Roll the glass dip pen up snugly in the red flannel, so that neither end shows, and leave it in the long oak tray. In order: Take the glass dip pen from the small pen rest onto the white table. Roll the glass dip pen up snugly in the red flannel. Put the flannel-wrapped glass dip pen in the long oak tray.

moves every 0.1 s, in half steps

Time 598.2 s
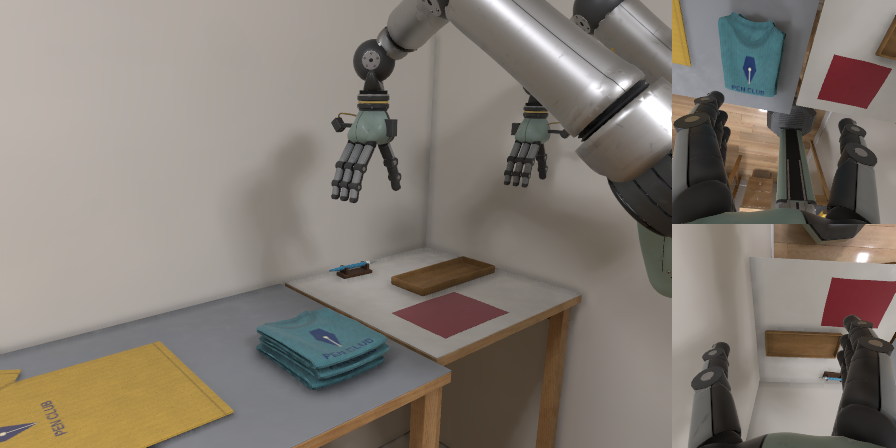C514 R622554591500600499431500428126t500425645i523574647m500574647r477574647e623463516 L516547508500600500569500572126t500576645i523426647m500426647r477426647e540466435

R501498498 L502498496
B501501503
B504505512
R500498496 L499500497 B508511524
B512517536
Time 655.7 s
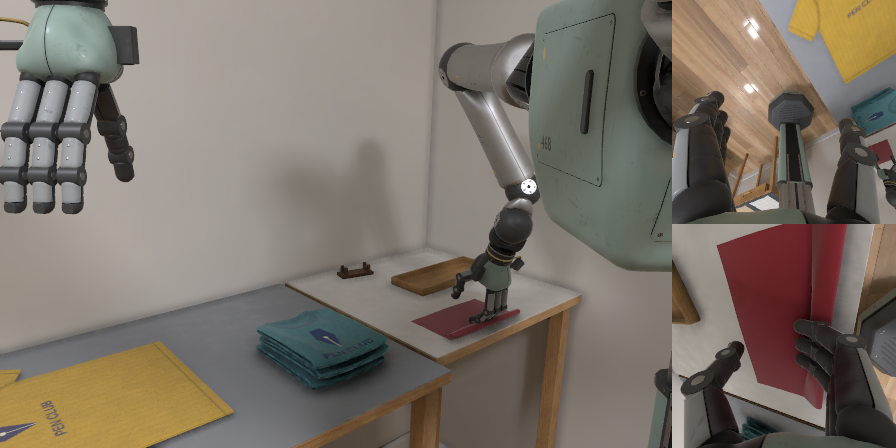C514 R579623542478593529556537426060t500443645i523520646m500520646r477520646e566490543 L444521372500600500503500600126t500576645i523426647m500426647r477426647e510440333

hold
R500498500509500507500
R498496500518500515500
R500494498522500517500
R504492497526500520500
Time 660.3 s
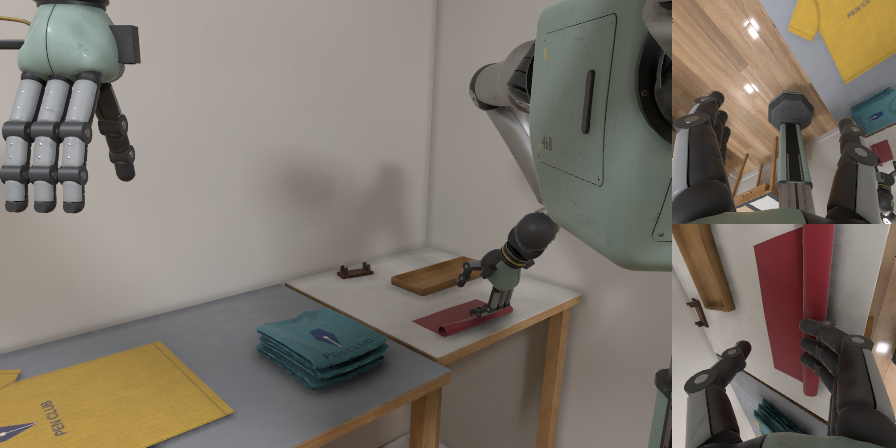C514 R579616541465582546549558434056t500453645i523527646m500527646r477527646e581498545 L445521372500600500503500600126t500576645i523426647m500426647r477426647e510441333

R503494492476500481500t500512500
R505494491476500481500t500512500
R505494491476500483500t500501500m500499500r500499500
R505496493476502483500t500501500i500499500m500498500
R505498495478502483500t500503500i500501500m500501500r500501500
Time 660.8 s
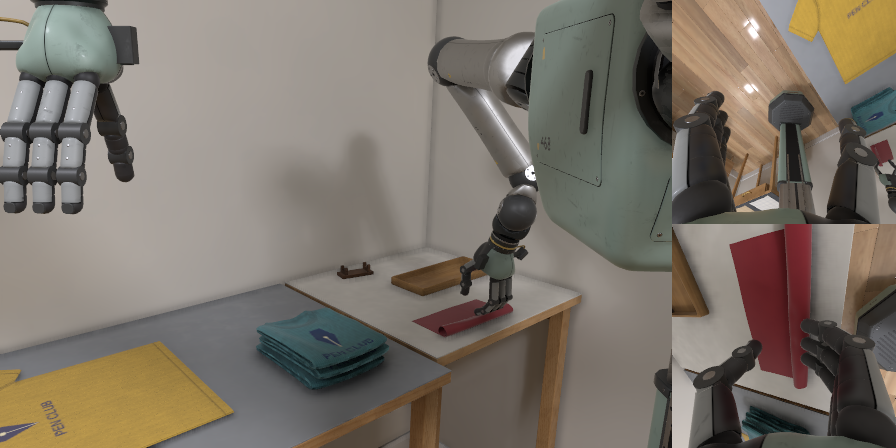C514 R580616539480594527556533424045t500464645i523527646m500527646r477527646e558486541 L444521372500600500503500600126t500576645i523426647m500426647r477426647e510440333

R503500494480500483500t500505500m500501500r500501500
R503502496483500488500t500505500i500501500
R500504500487500490500t500502499i500498500m500499500r500499500
R500504500487500490500t500501500i500500501m500500501r500500501
R500504500487500490500t500502500m500501500r500500501
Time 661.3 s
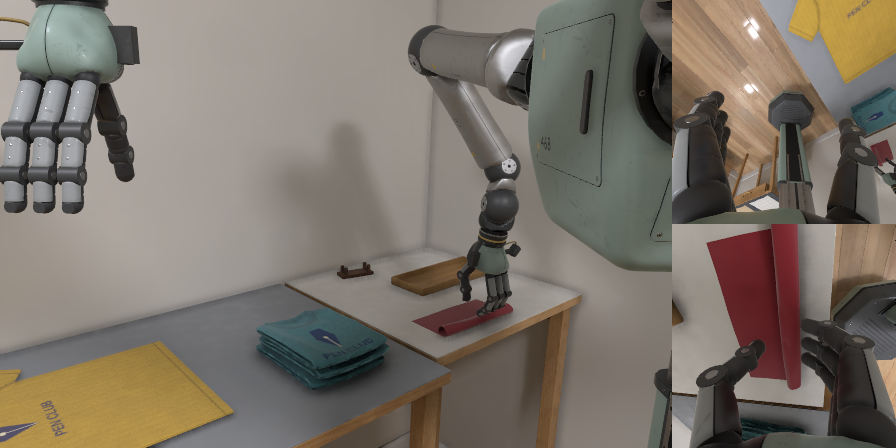C514 R580617538491599512558515420041t500469645i523527647m500528647r477528647e549482537 L444521372500600500503500600126t500576645i523426647m500426647r477426647e510440333

R500506500487500490500i500501500m500501500r500501500
R500508500489500492500t500501500
R500510500493500495500
R502514498497500496500
R502520498498500498500
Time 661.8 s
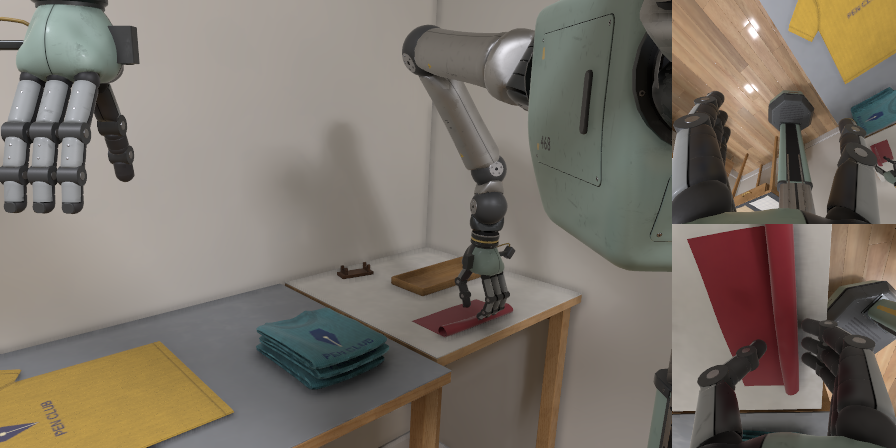C514 R580620538498600504559504419040t500470645i523528647m500528647r477528647e546482536 L444521372500600500503500600126t500576645i523426647m500426647r477426647e510440333

R502522498
R502518498r500499500
R502512498
hold
hold
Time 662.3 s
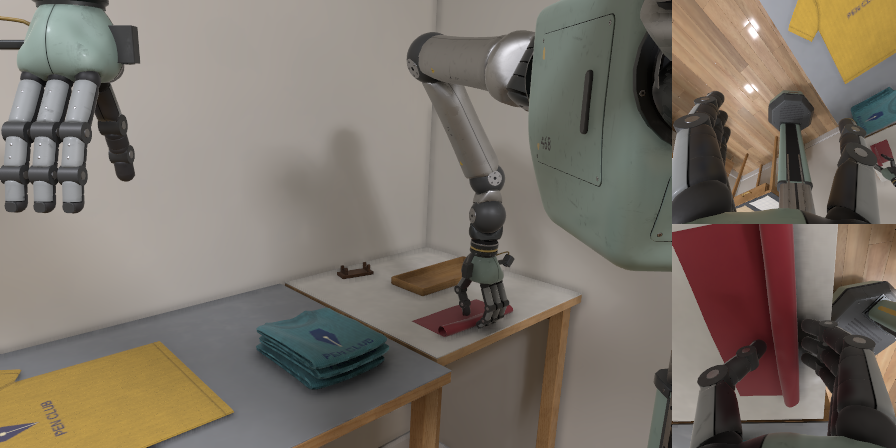C514 R580625539498600503559504419040t500470645i523528647m500528647r477528647e549485538 L445521372500600500503500600126t500576645i523426647m500426647r477426647e510440333

hold
R500500498t500503500i500496500m500496500r500496500
Rt500507500i500493500m500493500r500493500
R502500498t500510500i500490500m500490500r500490500
R504500497t500511500i500490500m500493500r500495500
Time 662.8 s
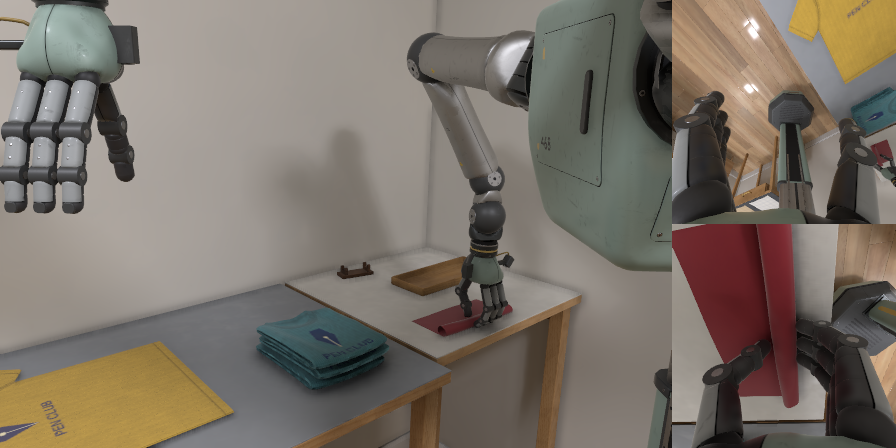C514 R580625538498600503559504419026t500477645i523520647m500521647r477520647e549485538 L444521372500600500503500600126t500576645i523426647m500426647r477426647e510440333

Rt500505500i500495500m500495500r500495500
R503498494i500499500m500498500r500499500
R503498494t500503499i500498499m500497499r500497499
R505498495
R505498495
